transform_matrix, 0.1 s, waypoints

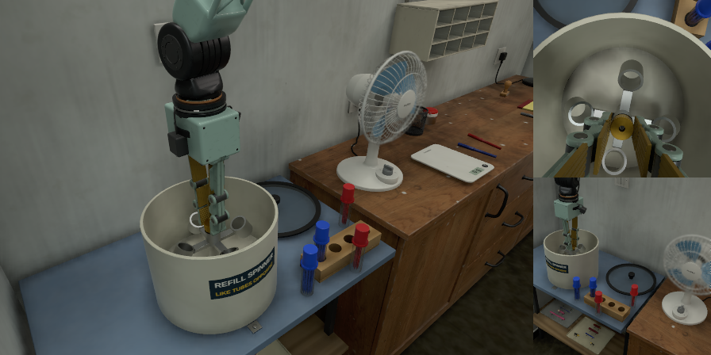R 801 139 194, 1 0 -100, -100 -4 -1, 31. Camera 262 418 658, 67 -53 -52, -62 -79 0
matrix: 0.044 -0.999 0.007 0.801 -0.999 -0.044 -0.004 0.139 0.004 -0.007 -1.000 0.194; gripper: 0.031

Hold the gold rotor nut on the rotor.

matrix: -0.467 -0.884 0.005 0.800 -0.884 0.467 0.004 0.140 -0.006 -0.003 -1.000 0.194; gripper: 0.001
